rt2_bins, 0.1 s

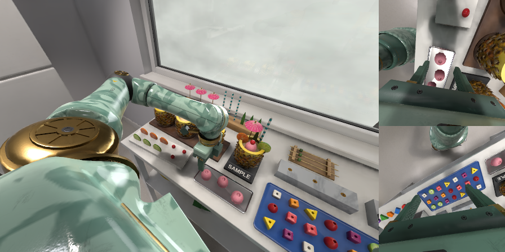R 375 -165 251, 0 1 -100, 0 100 1, 110. L 353 273 102, 1 0 -100, 96 27 0, 60. Base. Head 52 42. Camera 108 65 569, 46 58 -68, 78 -62 0

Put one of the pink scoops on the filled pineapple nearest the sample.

0 128 128 128 128 128 128 0 128 126 120 128 128 128 116 128 128 128 128 128
